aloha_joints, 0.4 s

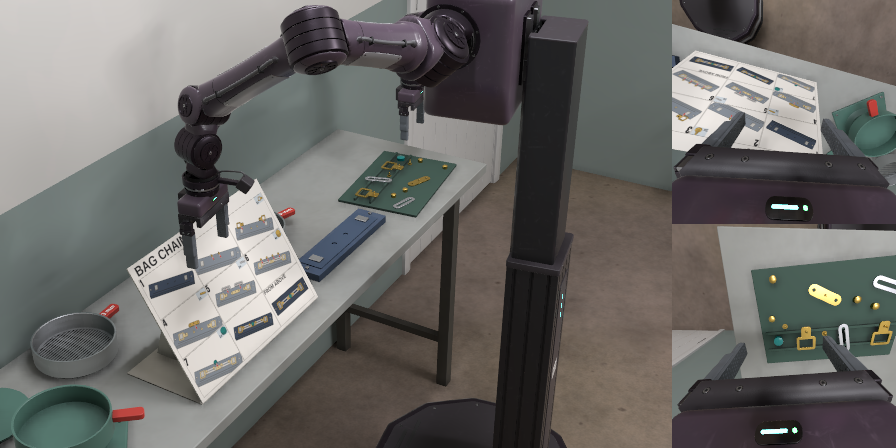R joints 7 73 -32 77 -62 -11 83, 352 -532 123, 0 0 -100, 5 100 0, 110. L joints -44 119 12 97 -52 17 117, 434 461 289, 0 0 -100, 0 100 0, 110. Torso joints 915. Base. Camera -409 1855 1259, 33 -80 -50, -93 -38 -2
[-0.763, 2.082, 0.210, 1.692, -0.915, 0.290, 2.043, 1.00, 0.118, 1.277, -0.562, 1.348, -1.084, -0.192, 1.449, 1.00, 0.915, 0.000, 0.000, 0.000]

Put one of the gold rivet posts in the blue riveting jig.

[-0.762, 2.081, 0.210, 1.692, -0.916, 0.289, 2.043, 1.00, 0.144, 1.155, -0.609, 1.208, -1.005, -0.232, 1.344, 0.55, 0.915, 0.000, 0.000, 0.000]
